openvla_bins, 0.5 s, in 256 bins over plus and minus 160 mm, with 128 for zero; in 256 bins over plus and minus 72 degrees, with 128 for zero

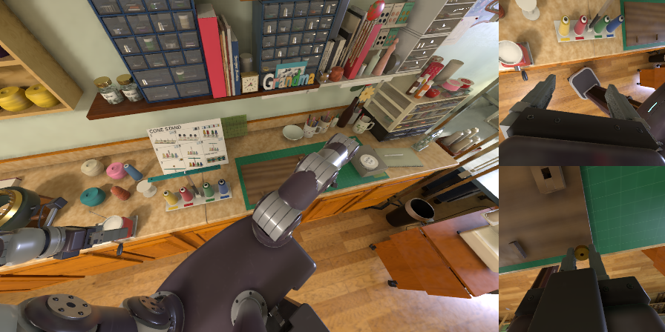R 421 96 983, 0 56 83, 98 -16 11, 27. L -435 204 518, 25 21 95, 97 -2 -25, 94. Base. Head -38 56. Camera 928, 0 -56 -83

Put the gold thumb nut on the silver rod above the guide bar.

113 125 121 128 124 123 1 128 128 128 128 128 128 255 128 128 128 128 128
